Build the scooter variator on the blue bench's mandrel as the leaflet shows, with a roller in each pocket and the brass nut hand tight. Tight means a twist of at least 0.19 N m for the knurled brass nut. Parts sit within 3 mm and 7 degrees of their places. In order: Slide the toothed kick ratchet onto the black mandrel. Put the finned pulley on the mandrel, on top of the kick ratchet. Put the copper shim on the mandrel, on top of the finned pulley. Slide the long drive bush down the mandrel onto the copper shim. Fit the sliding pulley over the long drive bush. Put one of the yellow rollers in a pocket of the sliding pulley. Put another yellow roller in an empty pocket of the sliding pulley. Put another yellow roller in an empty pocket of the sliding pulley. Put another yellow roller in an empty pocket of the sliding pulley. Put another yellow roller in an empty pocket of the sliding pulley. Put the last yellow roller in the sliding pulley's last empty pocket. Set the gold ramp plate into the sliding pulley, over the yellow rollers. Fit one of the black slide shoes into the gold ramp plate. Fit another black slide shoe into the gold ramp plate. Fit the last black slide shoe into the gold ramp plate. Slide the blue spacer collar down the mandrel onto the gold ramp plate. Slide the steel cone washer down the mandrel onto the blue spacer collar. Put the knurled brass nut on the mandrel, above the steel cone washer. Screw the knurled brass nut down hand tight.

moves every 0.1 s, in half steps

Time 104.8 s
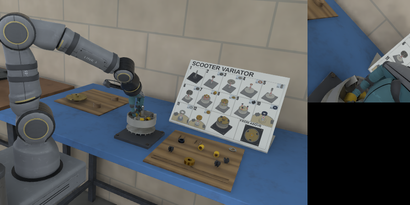C519 R494591476501600502549497587003t513528604i513550605m506537553e416520423

Rt502510497m500501500
hold
hold
Rt501505499i501496499
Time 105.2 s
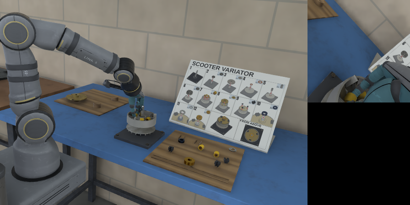C519 R494592476501600502549497587003t513528604i513550605m506538553e416520423

Rt499500500i500499500m500499500
Rt500499500i500501500
Rt500498500i500502500
Rt500498500i500502500
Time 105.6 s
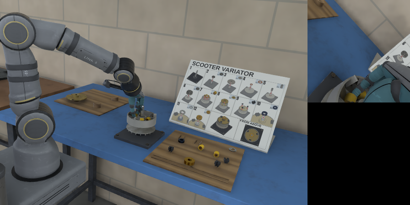C519 R494592476501600502549497587006t513526605i513552605m506537553e416520423

Rt500497500i500503500
Rt500496500i500504500
Ri500503500
hold
Rt500497500
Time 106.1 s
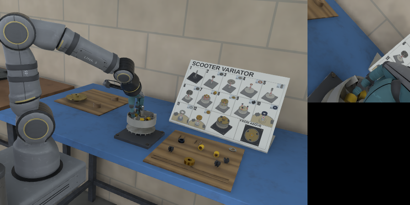C519 R494592476501600502549497587010t513523605i514555605m506537553e416520423

R502486501t499498500
R502462501t499498500i499501500
R511432497
R523406493m500500503
